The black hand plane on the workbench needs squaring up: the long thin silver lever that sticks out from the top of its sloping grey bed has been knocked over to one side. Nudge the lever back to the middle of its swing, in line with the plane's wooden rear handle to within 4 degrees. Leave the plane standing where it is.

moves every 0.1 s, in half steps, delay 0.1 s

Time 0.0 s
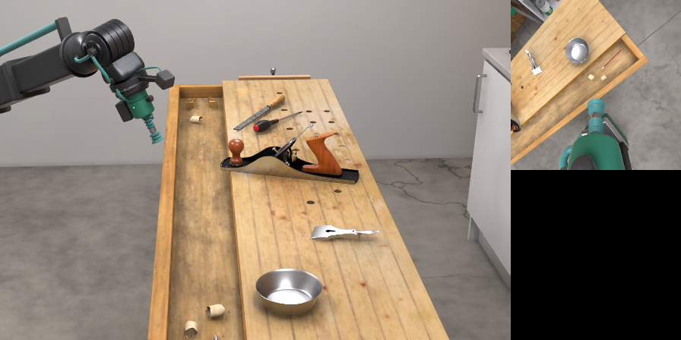C524 R458645607540591492460509409040e422611627

hold
R506502516500498500500
R516506540498496499500
R529510568496492499500
R537514588494488498500
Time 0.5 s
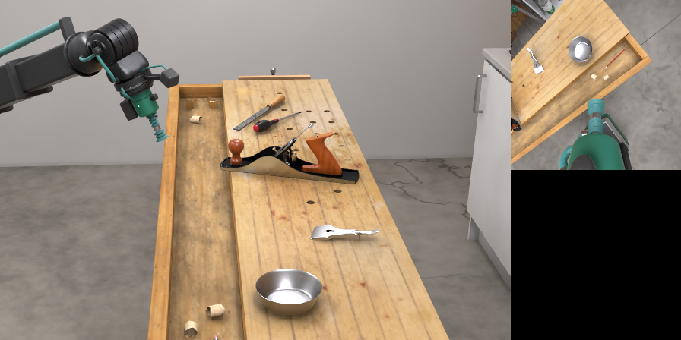C524 R461646615541591492463508407040e425612634

R542516599494486498500
R543516604494488498500
R544518605495488497500
R544518605495486497500
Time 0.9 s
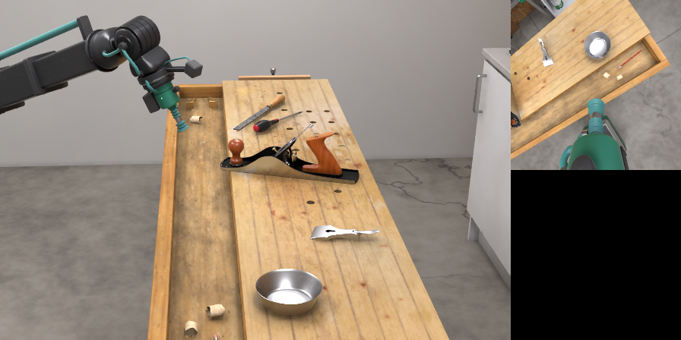C524 R470649636543590491472504404040e431616654

R544518605495484497500
R542518601495486497500
R544520603495486497500
R544518603495486497500
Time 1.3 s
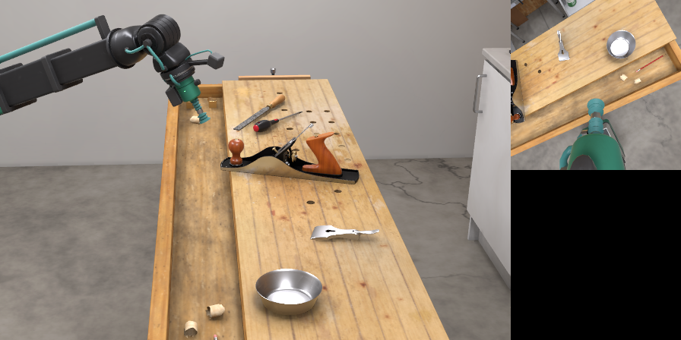C524 R479653658546589493483501402040e437621673

R544518603495486497500
R544520603495486497500
R544520603495486497500
R544520603496486495500
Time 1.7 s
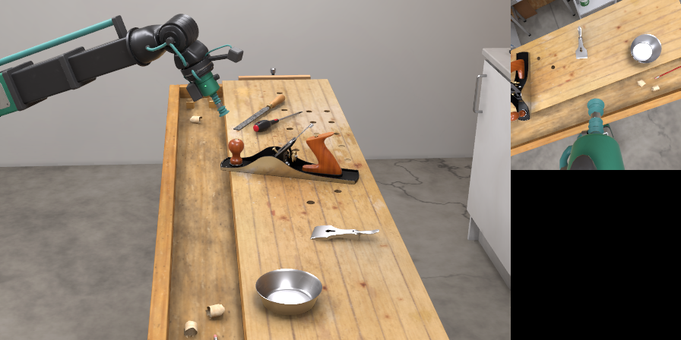C524 R488658680548587494493497400040e443625692

R544522605498484496500
R543522600498486496500
R545522601495486497500
R544524603496486495500
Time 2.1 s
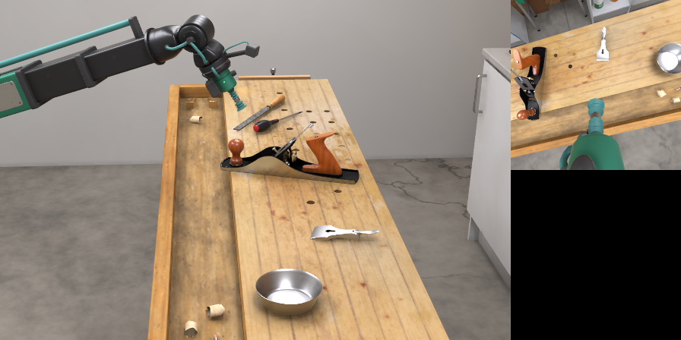C524 R497662702551586497503494400040e450630710

R542524601496486495500
R545526601496486495500
R547526602496486495500
R545526601496488495500
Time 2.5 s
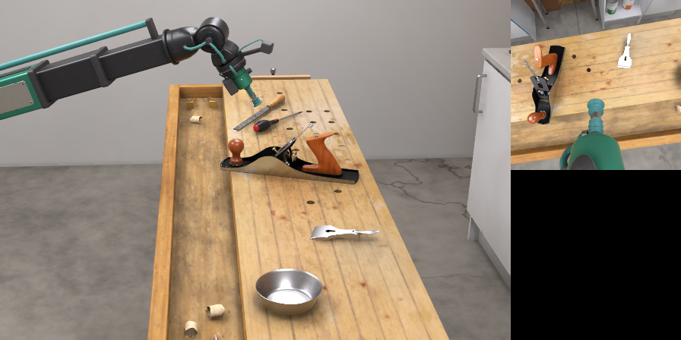C524 R507668724554584499513491401040e457635728

R543528600496488495500
R544530598498488496500
R544530595498488496500
R546532596497488493500
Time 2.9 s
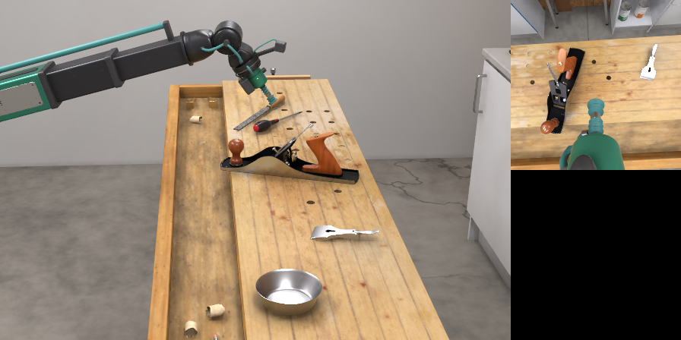C524 R516674745557582502521488403040e465641745

R544536598497488493500
R544538595499490494500
R545544594498490496500
R546546589496490495500
